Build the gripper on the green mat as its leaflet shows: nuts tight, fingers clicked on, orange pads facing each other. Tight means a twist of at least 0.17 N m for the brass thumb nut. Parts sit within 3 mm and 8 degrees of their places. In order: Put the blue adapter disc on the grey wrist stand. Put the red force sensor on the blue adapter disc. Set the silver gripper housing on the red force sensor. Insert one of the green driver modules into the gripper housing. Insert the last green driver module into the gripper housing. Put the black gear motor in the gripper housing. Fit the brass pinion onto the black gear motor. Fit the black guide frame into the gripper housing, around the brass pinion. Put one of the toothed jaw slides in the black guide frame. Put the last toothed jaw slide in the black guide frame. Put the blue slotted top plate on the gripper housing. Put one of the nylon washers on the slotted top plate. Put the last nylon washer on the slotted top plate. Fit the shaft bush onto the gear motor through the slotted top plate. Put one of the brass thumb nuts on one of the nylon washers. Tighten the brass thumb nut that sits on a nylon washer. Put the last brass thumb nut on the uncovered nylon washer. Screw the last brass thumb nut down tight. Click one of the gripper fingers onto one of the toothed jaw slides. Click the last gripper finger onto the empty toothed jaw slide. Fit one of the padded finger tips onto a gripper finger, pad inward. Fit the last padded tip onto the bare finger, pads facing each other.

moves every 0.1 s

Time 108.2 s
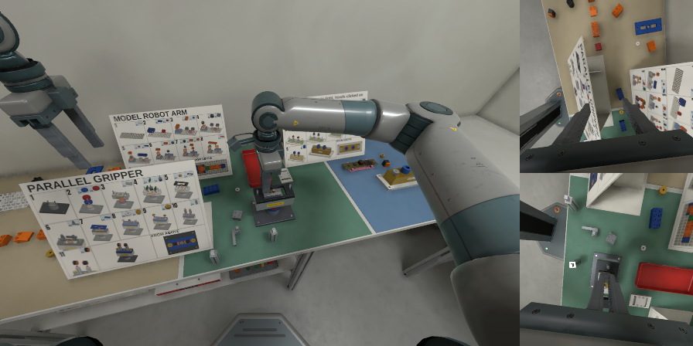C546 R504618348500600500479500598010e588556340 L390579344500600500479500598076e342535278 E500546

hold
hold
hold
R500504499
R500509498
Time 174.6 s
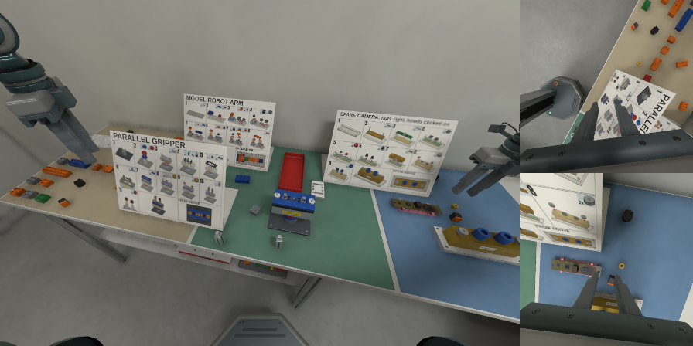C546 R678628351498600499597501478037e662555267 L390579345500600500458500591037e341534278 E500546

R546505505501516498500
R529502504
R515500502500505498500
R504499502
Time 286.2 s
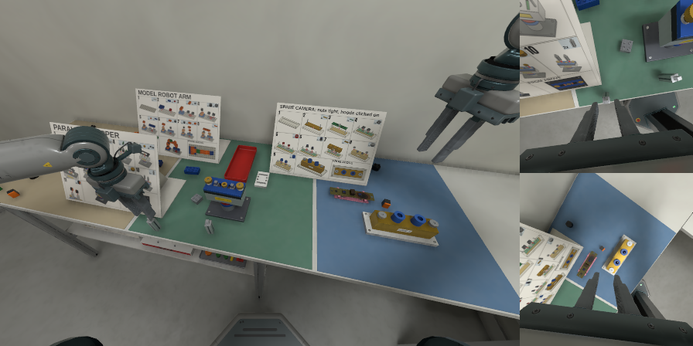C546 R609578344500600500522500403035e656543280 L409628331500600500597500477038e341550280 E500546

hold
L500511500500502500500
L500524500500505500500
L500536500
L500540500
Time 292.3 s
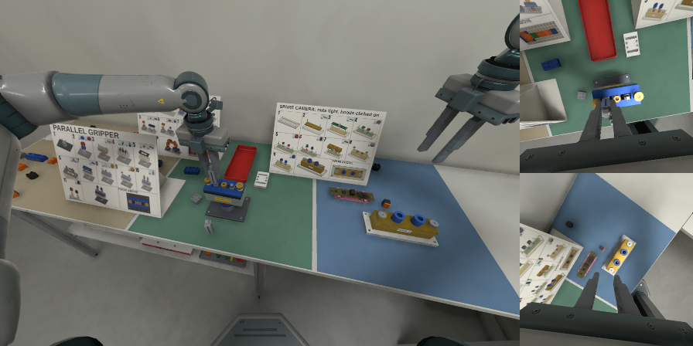C546 R609578343500600500522500403035e656543280 L462610355500600500597500475019e382537326 E500546

hold
hold
hold
hold
L499506498
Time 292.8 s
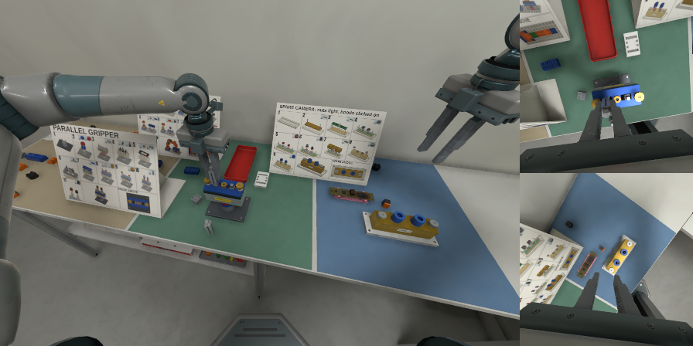C546 R609578343500600500522500403035e656543280 L462611355500600500597500475019e382537326 E500546

L499512498
L499512499
L499508499
hold
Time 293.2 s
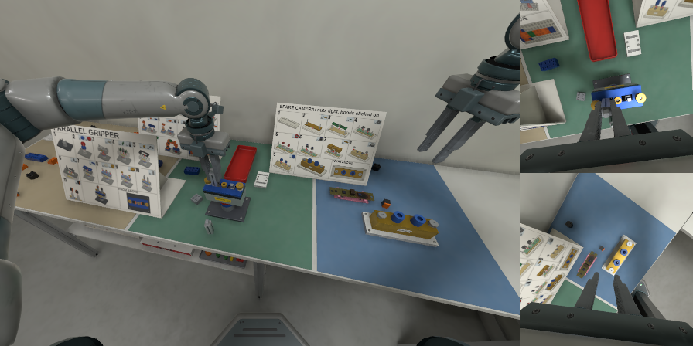C546 R609578344500600500522500403035e656543280 L462613355500600500597500475019e382539327 E500546

L499504498
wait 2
L499502498
L499500498
L499498498
L499497498
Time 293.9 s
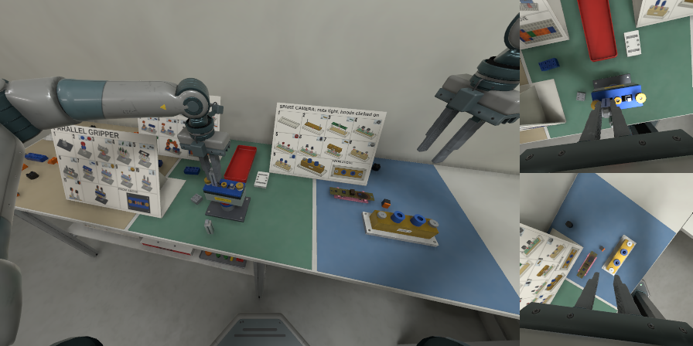C546 R609578344500600500522500403035e656543280 L462613355500600500597500475019e382539327 E500546

hold
hold
L499497498500500500519
L499498498
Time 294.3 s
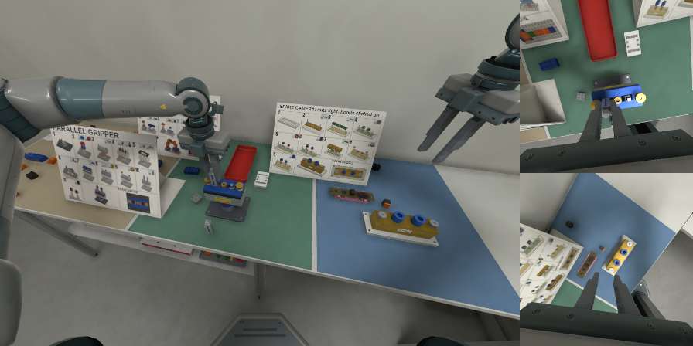C546 R609578343500600500522500403035e656542280 L462613355500600500597500475019e382539326 E500546

hold
hold
hold
hold
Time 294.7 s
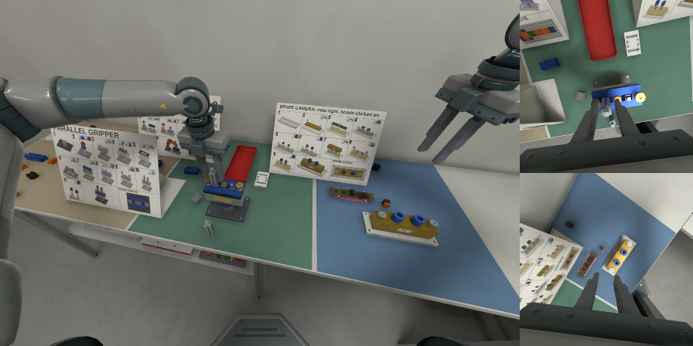C546 R609578344500600500522500403035e656543280 L462612355500600500597500475038e382538326 E500546

L499484499
L499467497e501480497
L497450489500498500500e497470492
L495448477500495500500
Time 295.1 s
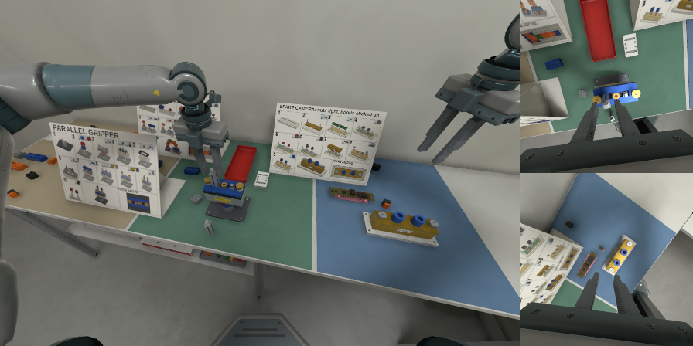C546 R609578343500600500522500403035e656542280 L462603353500600500597500476038e382534325 E500546

L492477462500491500500
L490515451500489500500
L489549449499488500500
L489564454499489500500e484532496
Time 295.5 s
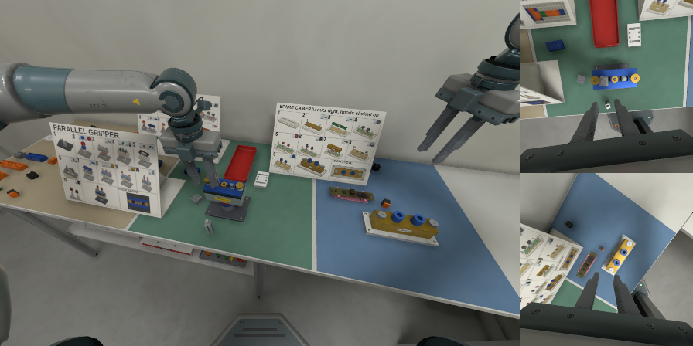C546 R609578344500600500522500403035e656543280 L459607340500600501599500488038e377532322 E500546

L492563461499491499500
L494556467500493499500
L496543473500495499500
L496531480500496500500
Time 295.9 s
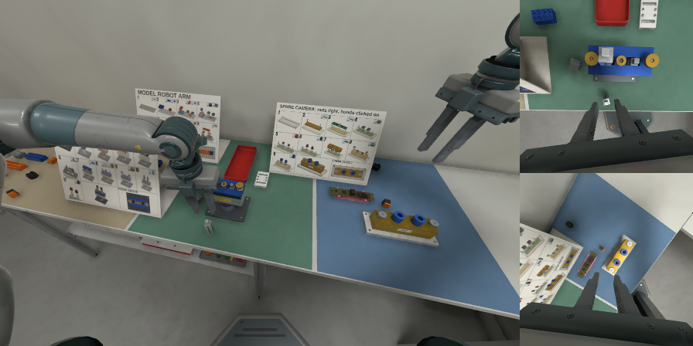C546 R609578344500600500522500403035e656542280 L457624329500600500600500495038e374542321 E500546

L497519488
L498510493
hold
L499501498
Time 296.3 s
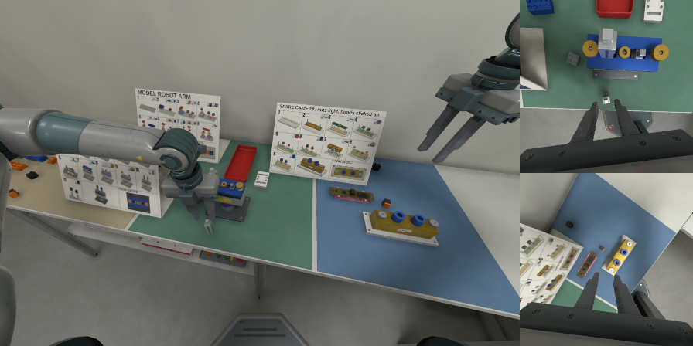C546 R609578344500600500522500403035e656542280 L457628327500600500600500497038e373546321 E500546

hold
hold
L499511499500497500500
L498524499500494500500
L498536499500493500500e502523503
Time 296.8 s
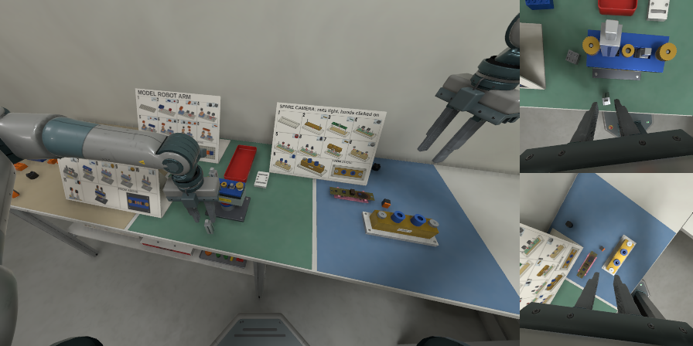C546 R609578344500600500522500403035e656542280 L456632328500600500600500501038e373548322 E500546

L498540500e502525502
L499536499e503523502
L499529499e501519501
L500518499
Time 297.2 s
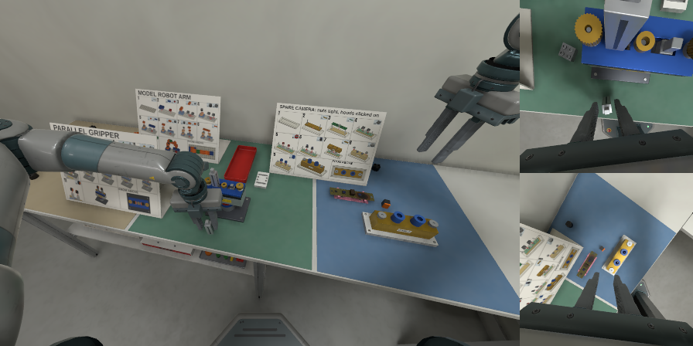C546 R609579344500600500522500403035e656543280 L456644328500600500600500504038e374556322 E500546

hold
hold
hold
L499500499
L499500499500500500462
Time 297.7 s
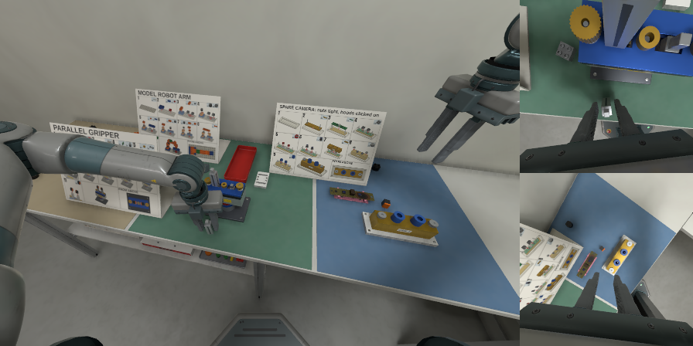C546 R609578344500600500522500403035e656543280 L456645328500600500600500504038e374557322 E500546

hold
hold
hold
hold
hold
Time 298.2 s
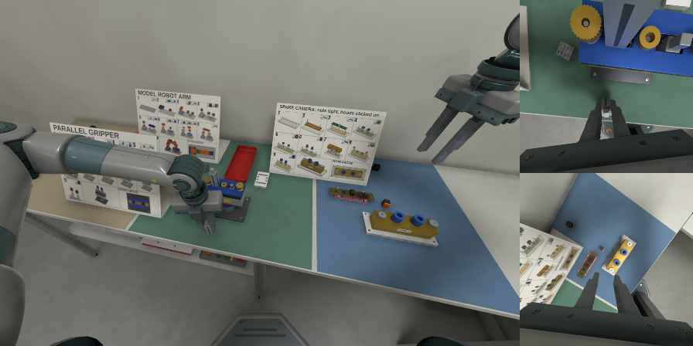C546 R609578344500600500522500403035e656543280 L456645328500600500600500504019e374557322 E500546

L500484499
L500467499
L500443500
L501427502500501500500e497453496
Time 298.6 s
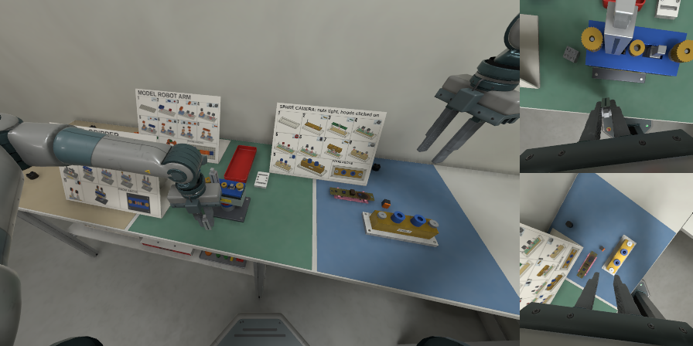C546 R609578344500600500522500403035e656543280 L457635328500600500600500504019e374552322 E500546

L506418508500503500500e503446498
L512416515500505500500e511446501
L520418524500508500500e520450506
L526422532500510500500e526454509
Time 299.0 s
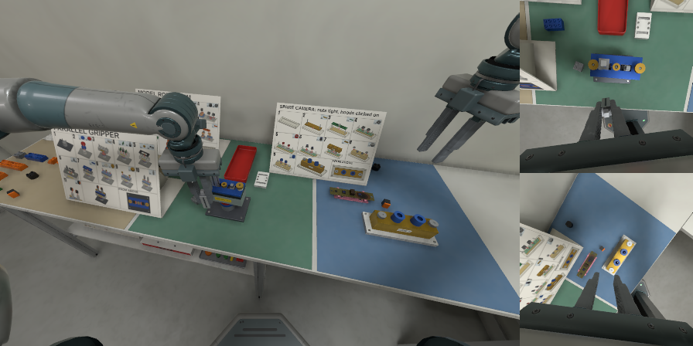C546 R609578344500600500522500403035e656543280 L461608333500600501600500498019e376535322 E500546

L530428538500511500500
L533436542500512500500
L534455544500513500500
L533476542500514500500
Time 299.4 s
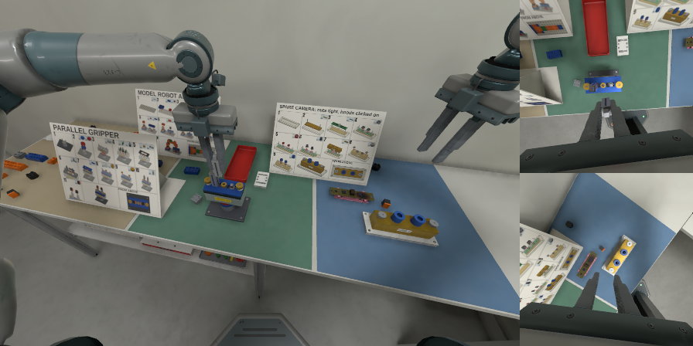C546 R609578344500600500522500403035e656543280 L471589347500600500599500484019e387524326 E500546

L524504532
L514526520501506500500e516516513
L506540509e506521509
L501544502
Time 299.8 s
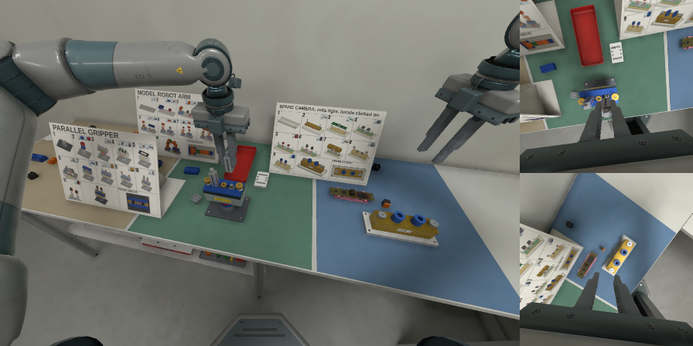C546 R609578343500600500522500403035e656542280 L476597354499600500597500477019e394527331 E500546

L500538499
L499530498
L500518499
L499509499
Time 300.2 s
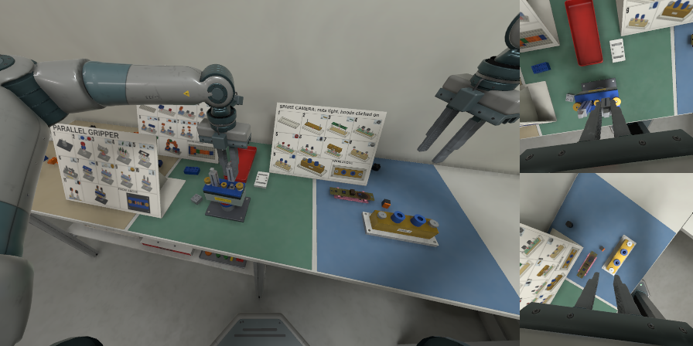C546 R609578343500600500522500403035e656542280 L477606354500600500597500477019e395533332 E500546

hold
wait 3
L499500499
hold
hold
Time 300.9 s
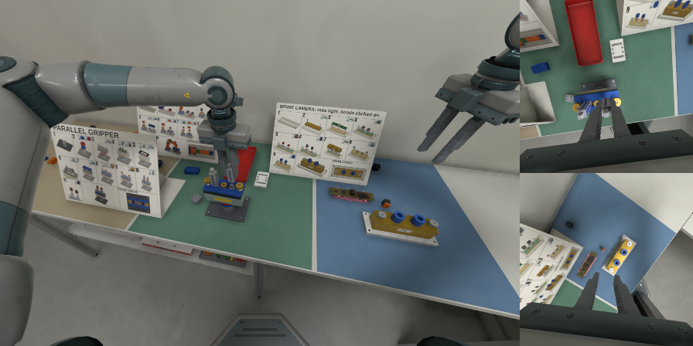C546 R609578343500600500522500403035e656542280 L477607354500600500597500477019e394534332 E500546

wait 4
L499499497
L498500495500500499500
L498502493
L498503493
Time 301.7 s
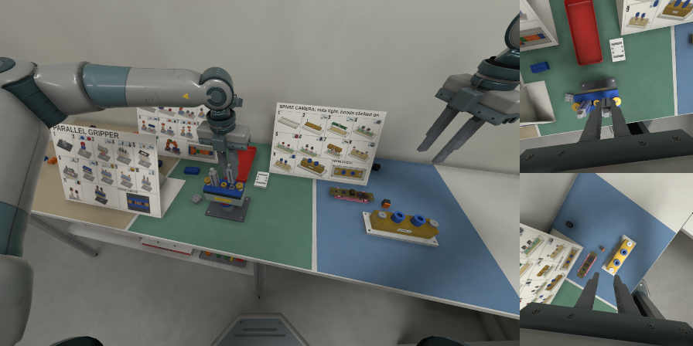C546 R609578343500600500522500403035e656542280 L476607353500600500597500477019e394534332 E500546

L498504493
L498503495
L499503496
L499502497
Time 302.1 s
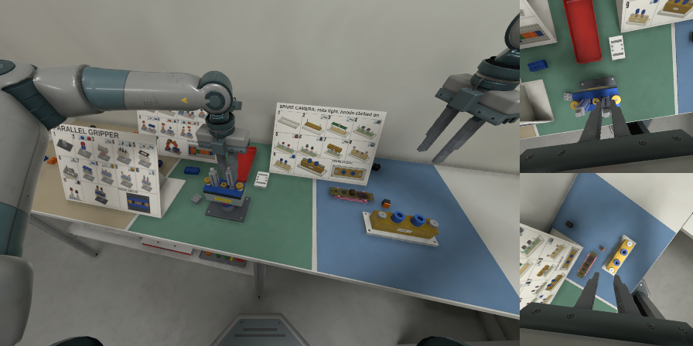C546 R609578343500600500522500403035e656543280 L476609351500600500597500477019e393535332 E500546

L499502498
L499502499
L499503499
L499503499
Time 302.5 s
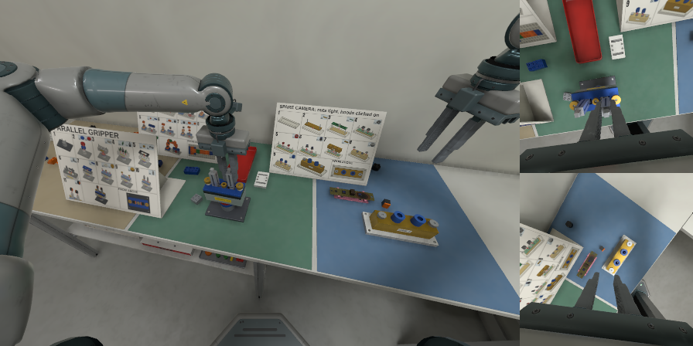C546 R609578343500600500522500403035e656543280 L476610351500600500597500477019e393536332 E500546

hold
L499501499
hold
hold
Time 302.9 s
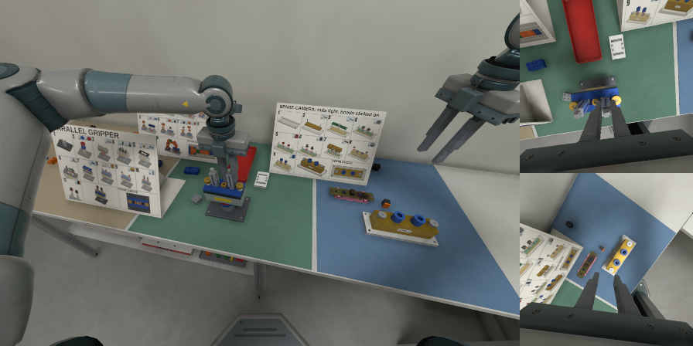C546 R609578343500600500522500403035e656543280 L476611351500600500597500477019e393536332 E500546

hold
L499506499
L499512499
L499512498
hold
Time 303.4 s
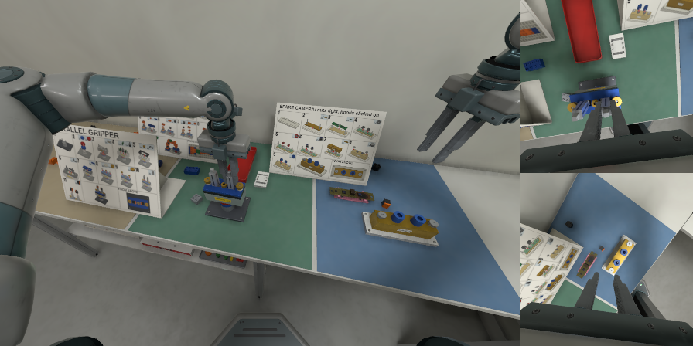C546 R609578343500600500522500403035e656543280 L476613351500600500597500477020e393538333 E500546

hold
hold
L499501499
L499499499
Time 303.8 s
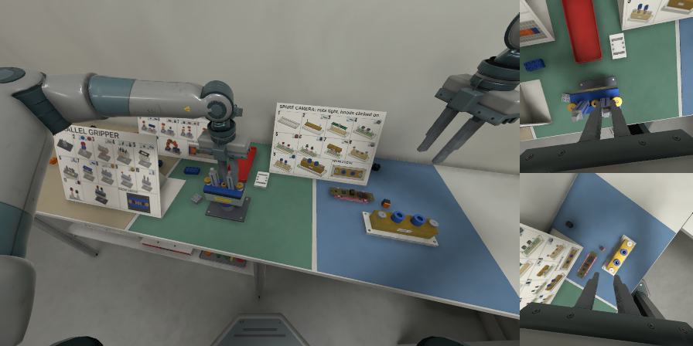C546 R609578344500600500522500403035e656543280 L476613351500600500597500477019e393538333 E500546

L499498499
L499497499
L499496498
hold
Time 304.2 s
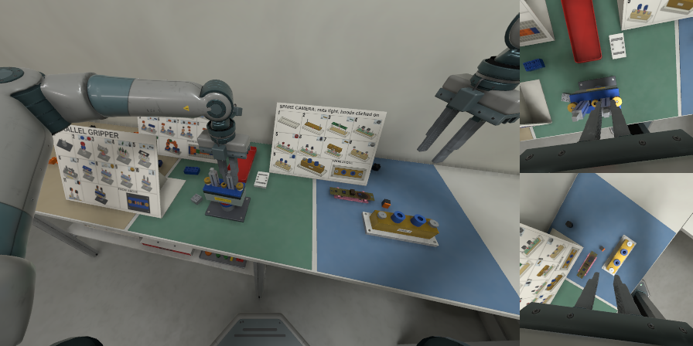C546 R609578343500600500522500403035e656542280 L476613351500600500597500477019e393538332 E500546

hold
hold
L500498499
L501499499
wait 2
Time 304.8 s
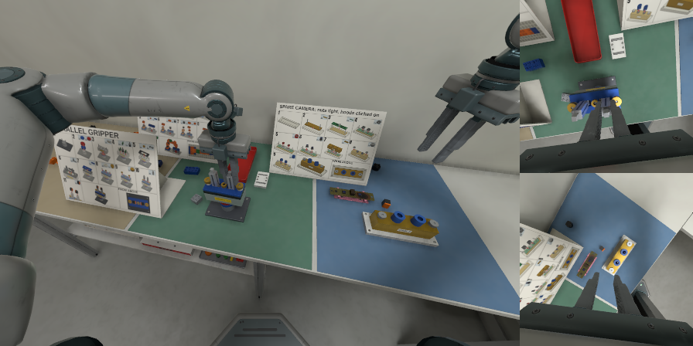C546 R609578343500600500522500403035e656542280 L476613351500600500597500477019e394538333 E500546

hold
L499498499
L499496499
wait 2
L499496498501500500519
hold
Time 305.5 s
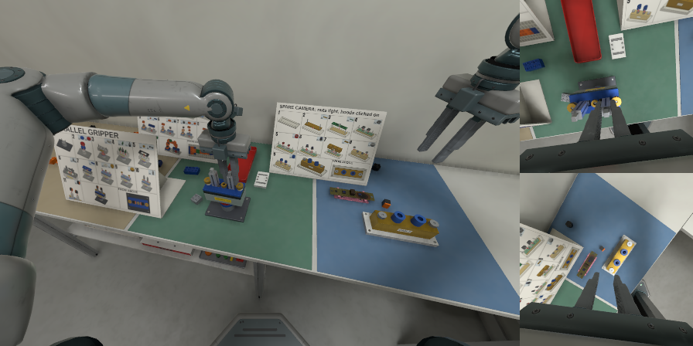C546 R609578343500600500522500403035e656542280 L477612351500600500597500477033e393538332 E500546

L499498498
hold
hold
hold
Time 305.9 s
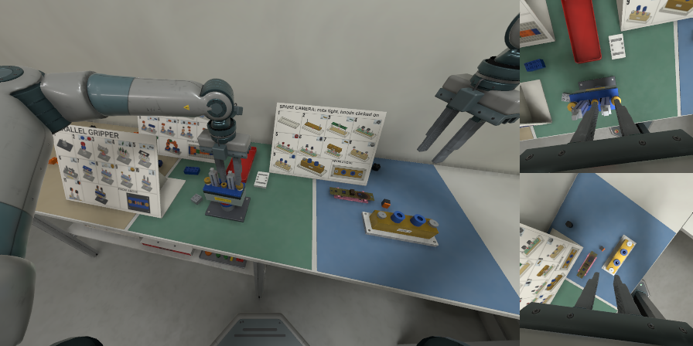C546 R609578344500600500522500403035e656543280 L477612351500600501597500477038e393537333 E500546

hold
hold
R503515502500491500504 L499484499
R507534507500482500500 L497468499e499481496
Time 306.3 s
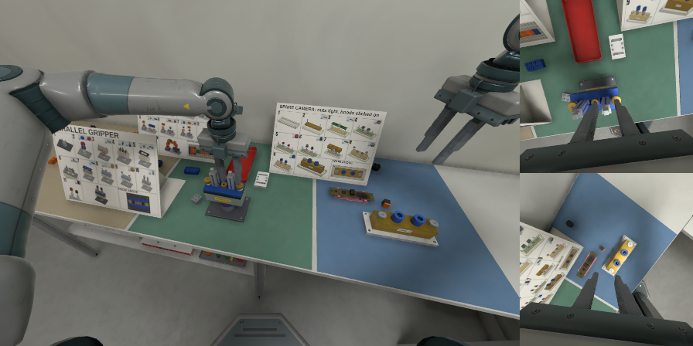C546 R609579344500600500524500403039e656543280 L477612351500600500597500477038e394537333 E500546

R513557512500470500500 L488449499500499500500e490470489
R516572516500462500500 L475439497500498500500e480467482
R518580518500457500500 L454446495499496500500e463475473
R518581518501456500500 L435459493499494500500e447487464
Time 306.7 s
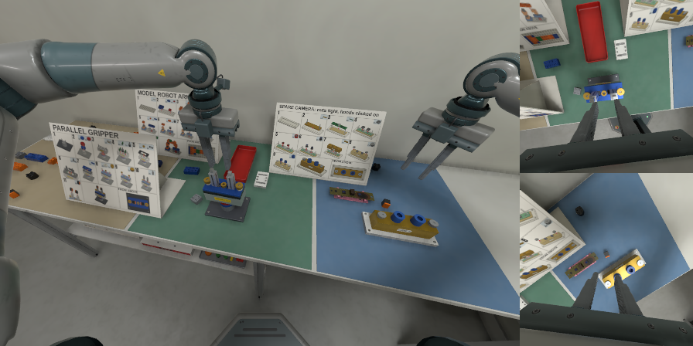C546 R615603349500600499562499422039e657550278 L468593351500600501598500480038e387527328 E500546

R516574516501460500500 L420473492499493500500e438496456
R514564514501465500500 L414480491500492500500e436503451
R511550511501473500500 L413483491500492500500e439506448
R508537508501479500500 L413485490500492501500e443509446
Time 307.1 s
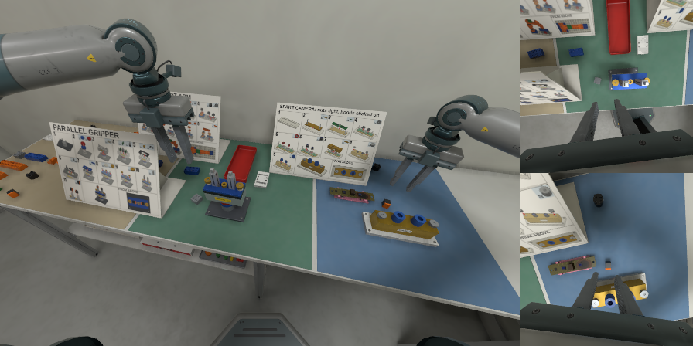C546 R620623354500600499587500450039e658556278 L442587349501600501599499488038e368527312 E500546

R505522505 L413486491499492501500e449511446
R502511502 L413486491499492501500e454511445
L414486492499492501500e460511447
R500501499501499499500 L417486492500493501500
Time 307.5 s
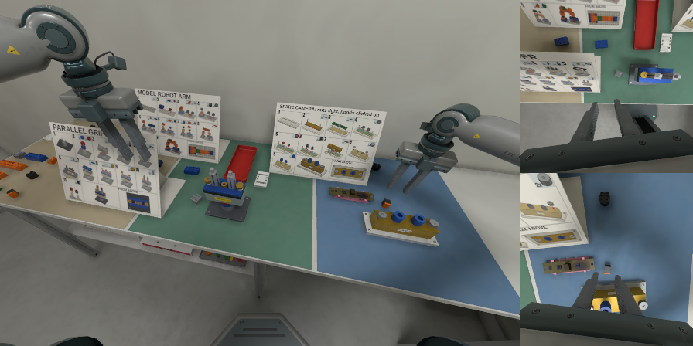C546 R621627355500600500590500457039e658558278 L414582346501600500600499497038e351530294 E500546

L425488492500493501500
L435489493500494501500
R500499499 L448491495500495501500
L460493496
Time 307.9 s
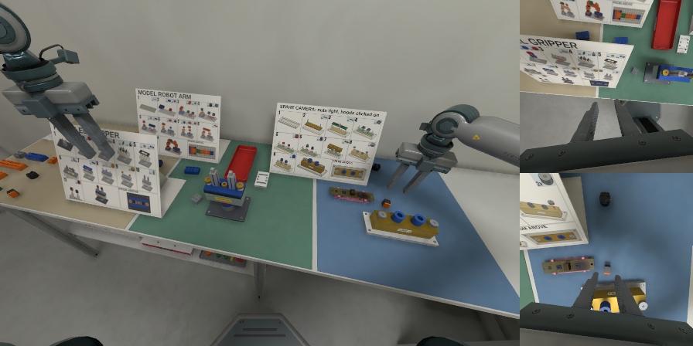C546 R621628355501600500591500458039e658558278 L394579345501600500600499503038e343534281 E500546

L475496498500498501500
hold
hold
L499499499
hold
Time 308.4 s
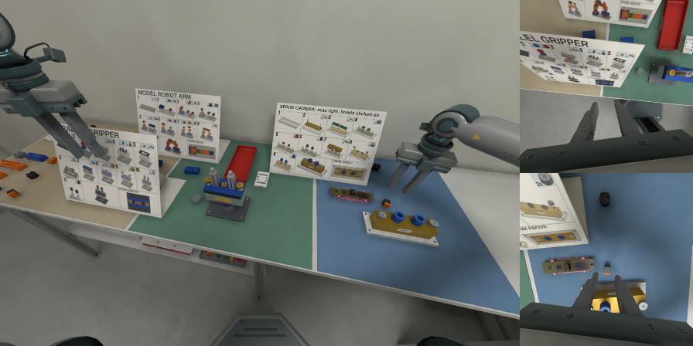C546 R621628355500600500591500457039e658558278 L390578345500600500600500504038e342535278 E500546

hold
hold
hold
L501499499
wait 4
R501512499500499500500
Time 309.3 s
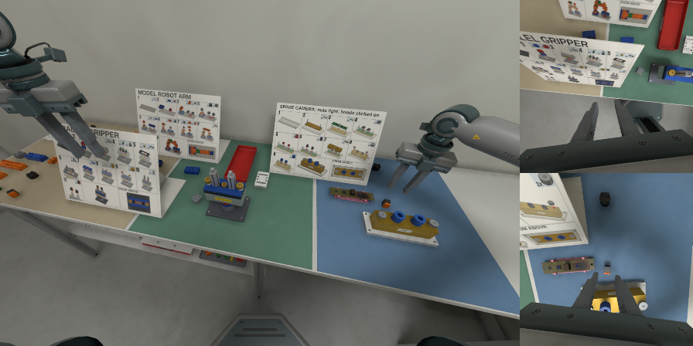C546 R621628355500600500591500457039e658558278 L390578345500600500600500504038e342535278 E500546

R501525499500497500500
R502539499500496500500
R502545499500495500500
R502544499
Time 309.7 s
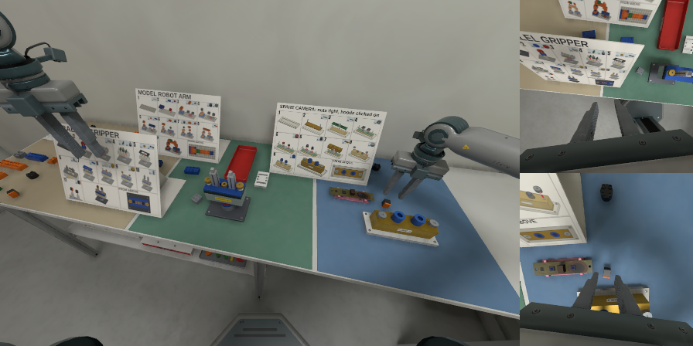C546 R621638355500600500592499461039e657561279 L390578345500600500600500504038e342535278 E500546

R501540499
R501531499 L500499498
R500523498
R500514499
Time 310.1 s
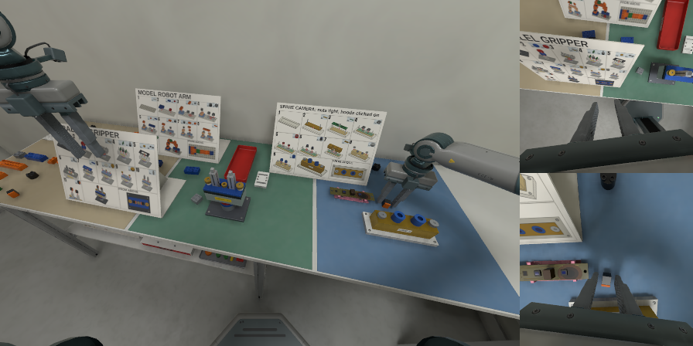C546 R622649355500600500593499462039e657565279 L390578344500600500600500504038e342535278 E500546

hold
hold
R500500499
R500499499500500500462
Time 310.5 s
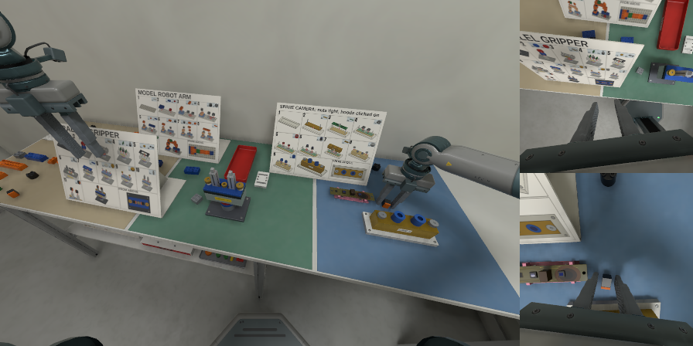C546 R622651355500600500593500462039e657566279 L390578344500600500600500504038e342535278 E500546

hold
R500499499
hold
hold
hold
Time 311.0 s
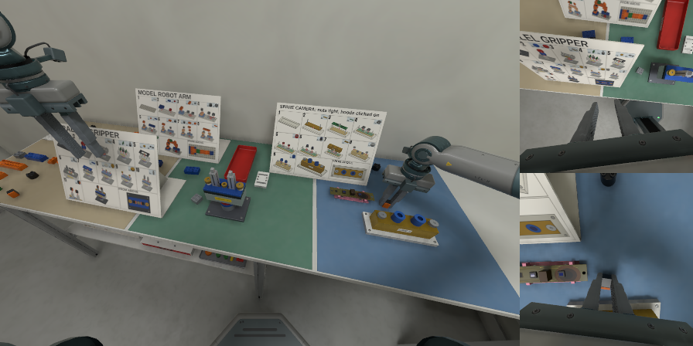C546 R622651355500600500593500462020e657566279 L390578344500600500600500504038e342535278 E500546

R500483499
R499465499e502487499
R498442499e504479496
R493427497500498500500
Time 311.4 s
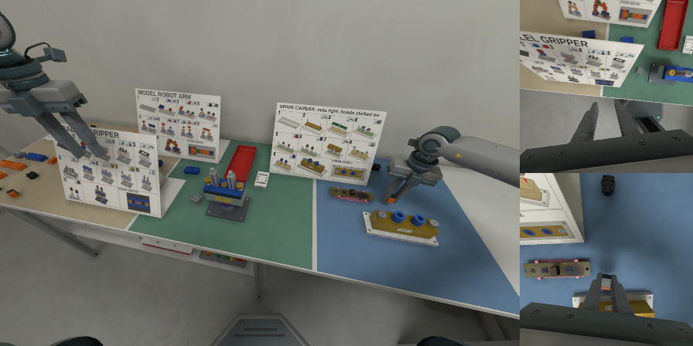C546 R621640355500600500593500462020e657563278 L390578344500600500600500504038e342535278 E500546

R478423495500488500500
R461426491499477500500
R444436488499466500500
R432445486499459500500
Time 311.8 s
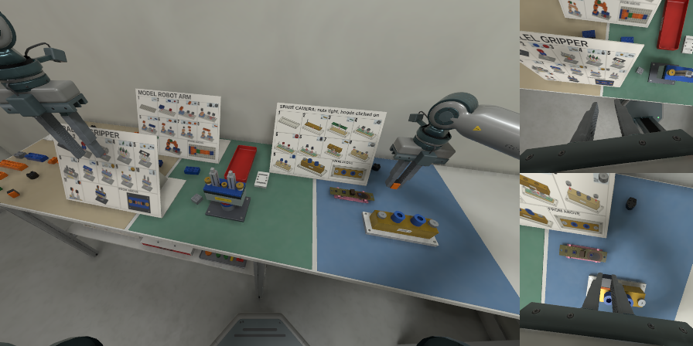C546 R609617353500600501599500486020e657556281 L390578344500600500600500504038e342535278 E500546

R425451485499455500500e481484538 Le501500502
R422454484499454500500
R421455483499454500500
R421455483499454501500
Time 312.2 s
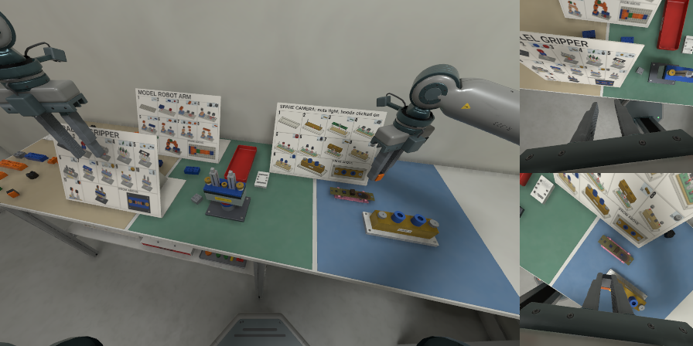C546 R585603348501600501594499535020e650551293 L390578344500600500600500504038e342535278 E500546

R421455483499454501500
R421455484499454501500e456468551
R422456484499454500500e452460549
R425457484499456500500e449457545
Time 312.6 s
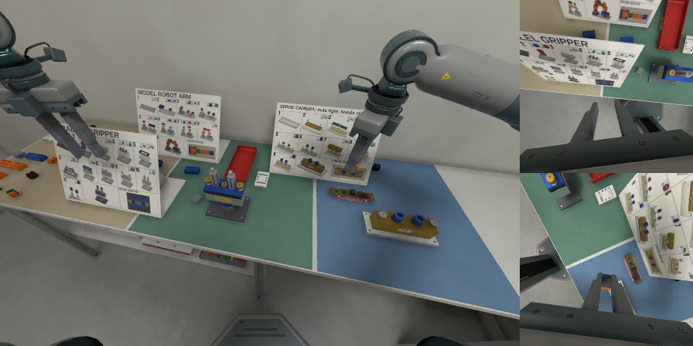C546 R563590344500600501569499572020e638542309 L390578344500600500600500504038e342535278 E500546

R432461485499460500500e451456537
R441466486500465501500e454463530
R453472489500471501500e461471523
R464478491500478501500
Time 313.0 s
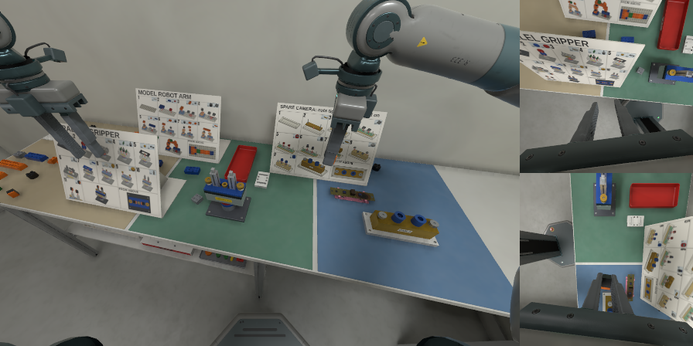C546 R543579340501600500534499594020e623529319 L390578344500600500600500504038e342535278 E500546

R478486494500486501500
hold
hold
R500499499
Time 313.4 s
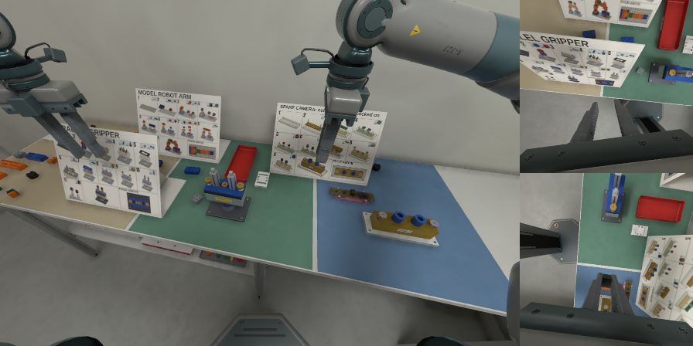C546 R537576339500600500523500597020e619527322 L390578344500600500600500504038e342535278 E500546

hold
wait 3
R502500499
hold
hold
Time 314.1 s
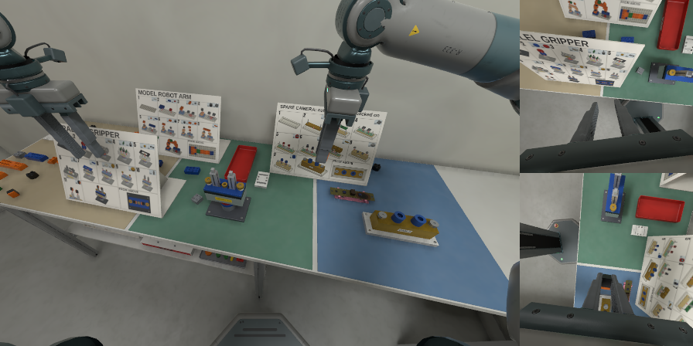C546 R537576339500600500523500597020e619527322 L390578344500600500600500504038e342535278 E500546

R502499499 B501503500
B502510500
B504522500
B507533500
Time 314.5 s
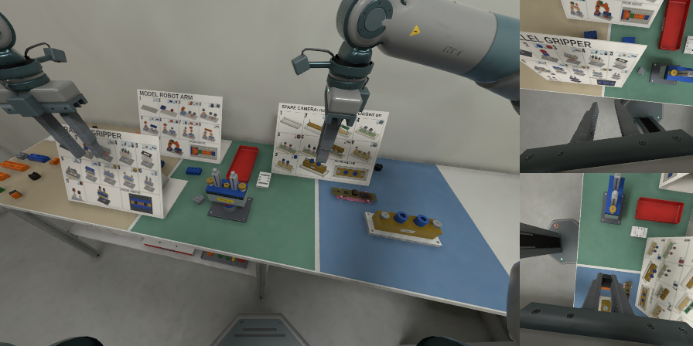C546 R537576339499600500523500597020e616527322 L390578344500600500600500504038e339535279 E500546

R495499499 B510544500
B511553500
B512560500
B513563500
